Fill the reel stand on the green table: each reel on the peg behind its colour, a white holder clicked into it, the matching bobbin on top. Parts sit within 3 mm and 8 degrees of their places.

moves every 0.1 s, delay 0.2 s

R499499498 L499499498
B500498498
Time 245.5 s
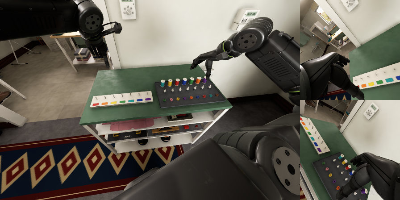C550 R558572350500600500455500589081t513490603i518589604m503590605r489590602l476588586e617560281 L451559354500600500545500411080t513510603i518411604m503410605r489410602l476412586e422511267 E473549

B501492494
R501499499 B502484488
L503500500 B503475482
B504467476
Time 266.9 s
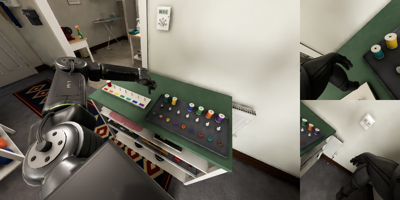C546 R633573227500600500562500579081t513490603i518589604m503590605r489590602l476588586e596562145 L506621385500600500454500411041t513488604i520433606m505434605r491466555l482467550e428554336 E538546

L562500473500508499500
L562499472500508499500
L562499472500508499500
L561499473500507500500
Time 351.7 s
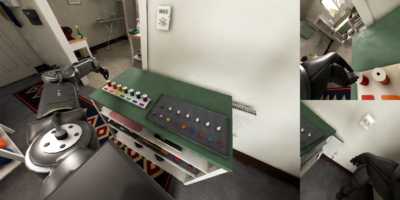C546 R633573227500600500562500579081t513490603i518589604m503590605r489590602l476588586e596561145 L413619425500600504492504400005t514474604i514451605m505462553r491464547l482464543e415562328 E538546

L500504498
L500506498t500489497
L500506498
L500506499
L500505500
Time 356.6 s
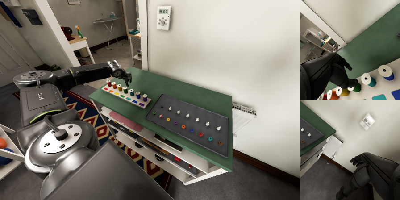C546 R633573227500600500562500579081t513490603i518589604m503590605r489590602l476588586e596561145 L465614397501600505470505405016t513481605i513441605m505463562r491466556l482466549e405558319 E538546

L559500467499507500500
L559499467499507500500
L558500467499507500500
L558499467500506499500e533502523
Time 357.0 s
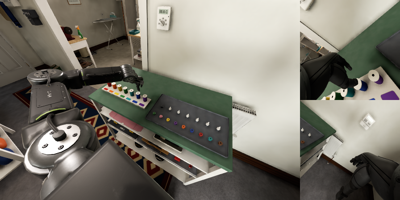C546 R633573227500600500562500579081t513490603i518589604m503590605r489590602l476588586e596562145 L486614385501600505463505407016t513481605i513441605m505463562r491466556l482466549e411560325 E538546

L558499467500507499500
L558499467500507499500
L558499467500507500500
L558502467500506500500
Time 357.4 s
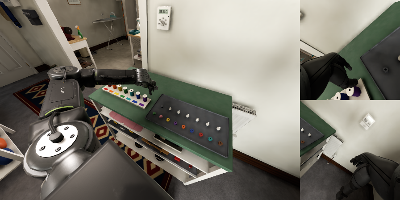C546 R633573227500600500562500579081t513490603i518589604m503590605r489590602l476588586e596562145 L506614374502600504456505410016t513481605i513441605m505463562r491466556l482466549e422560332 E538546

L556506468500506500500
L545518474500506499500e541509512
L531530481500506499500
L516534490500505499500
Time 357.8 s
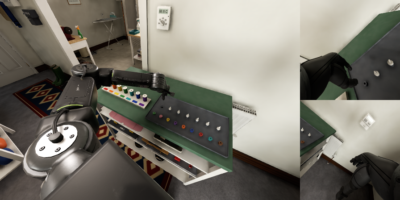C546 R633573227500600500562500579081t513490603i518589604m503590605r489590602l476588586e596562145 L526615363502600504449505414016t513481605i513441605m505463562r491466556l482466549e437562339 E538546

L505530496500504500500
L500519499
hold
hold
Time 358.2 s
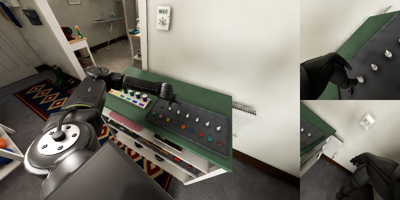C546 R633573227500600500562500579081t513490603i518589604m503590605r489590602l476588586e596562145 L534625358502600504444505417016t513481605i513441605m505463562r491466556l482466549e445567341 E538546

hold
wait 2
L498500500
hold
L498500500
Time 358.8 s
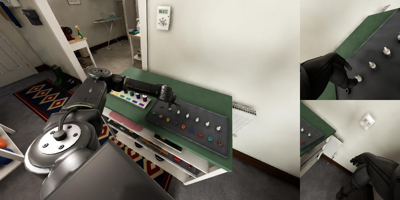C546 R633573227500600500562500579081t513490603i518589604m503590605r489590602l476588586e596562145 L535627358502600504443505418016t513481605i513441605m505463562r491466556l482466549e446568341 E538546

L498499500
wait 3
L499508499
L499517499
L499522499
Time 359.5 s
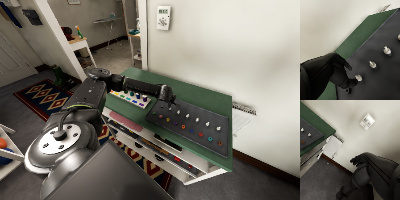C546 R633573227500600500562500579081t513490603i518589604m503590605r489590602l476588586e596562145 L534628358502600504443505418016t513481605i513441605m505463562r491466556l482466549e445568340 E538546

L499520500
L499513500
hold
hold
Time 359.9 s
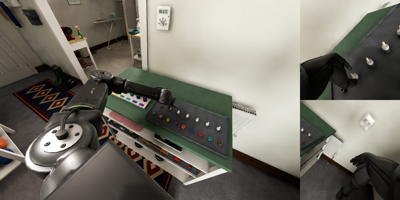C546 R633573227500600500562500579081t513490603i518589604m503590605r489590602l476588586e596562145 L534634358502600504443504418016t513481605i513441605m505463562r491466556l482466549e446571340 E538546

hold
Lt500496500i500502500l501501501
Lt500494500i500504500
Li500504500
Lt500495500i500505500
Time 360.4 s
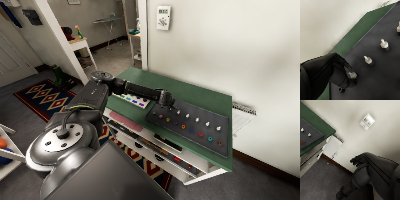C546 R633573227500600500562500579081t513490603i518589604m503590605r489590602l476588586e596562145 L534635358502600504443505418015t513480605i513441605m505463562r491466556l482467549e446572340 E538546

Lt500495500i500505500
Lt500494500i500505500
Lt500499499i500505500
Lt500498499i500502500
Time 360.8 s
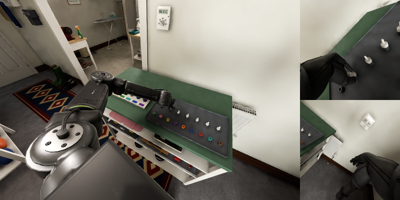C546 R633573227500600500562500579081t513490603i518589604m503590605r489590602l476588586e596562145 L534635358502600504443505418007t513474605i513446605m505463562r492466556l482467550e446572340 E538546

Lt501492498i501505499r500500499
Lt501487497i501509497m500500498r500500498l500500498
L498499499t501485495i502511495m500500497r500500497
L499497500
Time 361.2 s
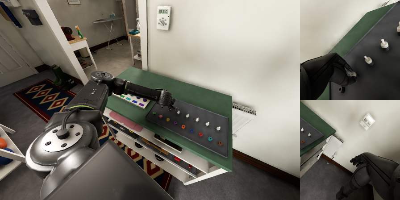C546 R633573227500600500562500579081t513490603i518589604m503590605r489590602l476588586e596562145 L534635358502600504443505418005t512474605i513448606m505463562r492466556l482467550e446572340 E538546

L499494500i502511496m500500497r500500498l501500498
L499491500t501487496r500500498
L499487500m500500497r500500498l501500498
L499479500500499500500e499488502
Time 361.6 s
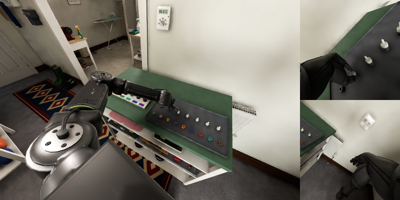C546 R633573227500600500562500579081t513490603i518589604m503590605r489590602l476588586e596562145 L534635358502600504443505418003t513472604i513449605m506463559r492467553l482467548e446571340 E538546

L497470500500497500500t501488496i502512496m500500497r500500498l500500498
L489463504500495500500
L478462510500494500500
L463471520500493500500m500500498r500499498l500499499
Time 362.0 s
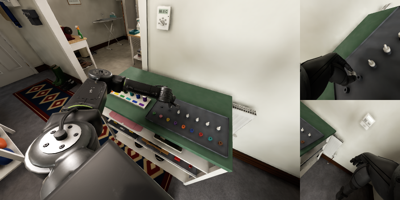C546 R633573227500600500562500579081t513490603i518589604m503590605r489590602l476588586e596562145 L534628358502600504444505417003t513471604i513448605m506463556r492467551l483467546e445568340 E538546

L451483526500493500500
L443493530500493500500
L441497531500493500500
L440499531500492500500m500499499r500499499l500499499
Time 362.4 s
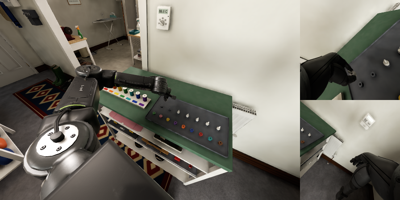C546 R633573227500600500562500579081t513490603i518589604m503590605r489590602l476588586e596562145 L526618363502600504450505413003t513471604i513448605m506463554r492466549l482467544e435563338 E538546

L440500531500492500500
L440500531500492500500
L441500531500492500500
L441500531500492500500
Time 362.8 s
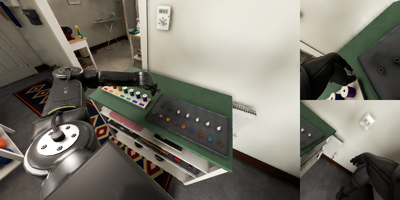C546 R633573227500600500562500579081t513490603i518589604m503590605r489590602l476588586e596562145 L504617375502600504459505409003t513471604i513448605m506462553r492465548l482465543e420562331 E538546

L441500531500493500500r499499499
L441499531500493501500
L441499531501493501500
L441499531501492500500
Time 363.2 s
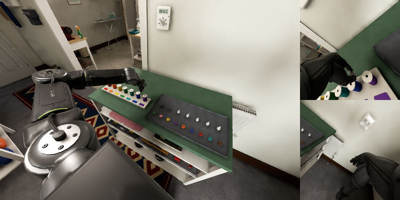C546 R633573227500600500562500579081t513490603i518589604m503590605r489590602l476588586e596562145 L483617386502600504467504406003t513471604i513448605m506462552r492465548l482465543e411560324 E538546

L441500531501492500500
L441500531500492500500
L441499531500493500500
L441499530500493500500
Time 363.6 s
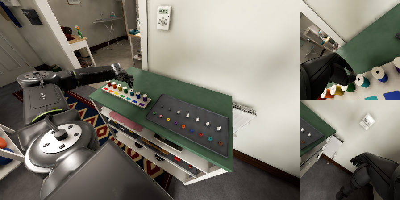C546 R633573227500600500562500579081t513490603i518589604m503590605r489590602l476588586e596562145 L466617396502600504475504403003t513471604i513448605m506462552r491464547l482465543e405559320 E538546

L442499530501493501500
L444500529501492501500
L449501527501493501500t502488497
L459502521501494500500
